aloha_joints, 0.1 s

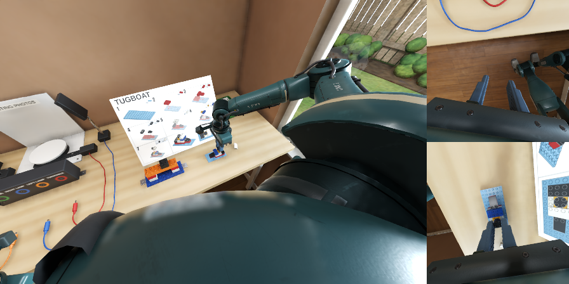R joints 78 65 -107 110 -105 66 -30, 387 -312 832, 0 0 -100, 98 -20 0, 15. L joints 94 77 -124 132 70 -67 -153, 295 299 869, 0 -2 -100, -52 -85 2, 38. Torso joints 429. Base. Head -38 51. Camera 90 -47 1352, 50 -39 -77, -61 -79 0
[1.642, 1.338, -2.168, 2.298, 1.226, -1.162, -2.667, 0.34, 1.359, 1.137, -1.866, 1.911, -1.834, 1.151, -0.530, 0.14, 0.429, 0.000, 0.000, 0.000, -0.658, 0.882]

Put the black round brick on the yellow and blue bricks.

[1.641, 1.337, -2.168, 2.297, 1.226, -1.161, -2.667, 0.34, 1.357, 1.131, -1.857, 1.873, -1.768, 1.155, -0.586, 0.00, 0.430, 0.000, 0.000, 0.000, -0.659, 0.882]
